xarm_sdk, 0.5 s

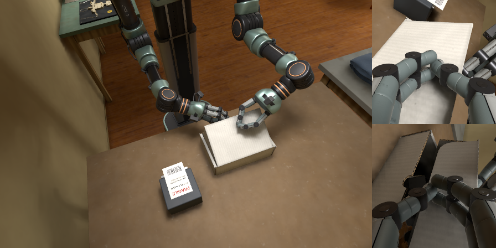R 456 -23 116, 51 77 -37, 32 23 92, 0, tips 0 -5 145, 12 5 146, -12 4 146. L 523 2 161, 1 -83 -56, -91 -24 34, 0, tips 0 4 145, 12 -5 146, -12 -5 146. Base. Camera 856 -278 763, -56 14 -81, 38 92 -10
right.set_servo_cartesian([456.3, -23.3, 115.6, 112.1, -7.3, 143.6])
right.set_gripper_position(0)
right.move_thumb(0.0, -4.8, 144.7)
right.move_index(11.5, 4.9, 145.7)
right.move_middle(-11.5, 3.9, 146.1)
left.set_servo_cartesian([522.7, 1.7, 161.2, 148.6, -49.0, -50.4])
left.set_gripper_position(0)
left.move_thumb(0.0, 4.0, 145.0)
left.move_index(11.5, -4.9, 146.4)
left.move_middle(-11.5, -5.4, 146.4)
base.move(0.0, 0.0, 0.0)

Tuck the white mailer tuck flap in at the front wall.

right.set_servo_cartesian([455.1, -23.3, 109.4, 112.2, -7.4, 143.6])
right.move_thumb(0.0, -3.2, 144.0)
right.move_index(11.5, 4.1, 146.1)
right.move_middle(-11.5, 2.2, 145.7)
left.set_servo_cartesian([517.0, 1.3, 154.6, 151.1, -50.2, -52.8])
left.move_thumb(0.0, 2.2, 144.2)
left.move_index(11.5, -3.4, 145.8)
left.move_middle(-11.5, -3.4, 145.7)
base.move(0.1, 0.0, 0.0)
